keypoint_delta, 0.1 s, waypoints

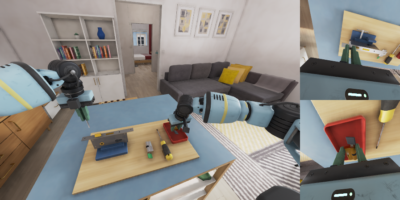R 152 449 431, -4 97 24, -96 2 -26, 32. L -291 295 348, 0 100 0, 97 0 25, 8. Base. Camera 507, 0 51 86, 100 0 0

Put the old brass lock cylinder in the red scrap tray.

R501516499466501493528500510 L501500500490500498506500502 B500500500
